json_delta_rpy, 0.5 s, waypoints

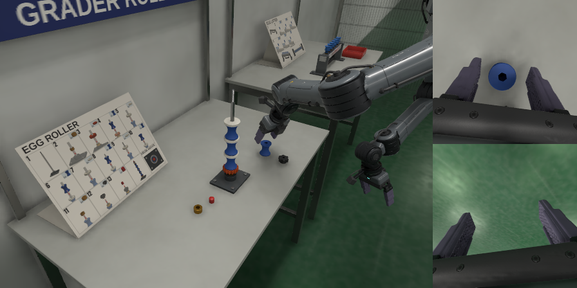R 84 62 640, -40 -8 -91, 69 -69 -24, 94. L 536 86 816, 33 -28 -90, -64 -77 0, 67. Base. Camera 336 1112 1450, 31 -78 -55, -93 -37 0

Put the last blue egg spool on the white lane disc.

{"right": {"position": {"x": -0.2, "y": 0.5, "z": -0.1}}, "left": {"position": {"x": 1.7, "y": -0.4, "z": -19.6}, "rotation": {"roll": 0.0, "pitch": -0.1, "yaw": 0.0}, "grip": 0.29}}
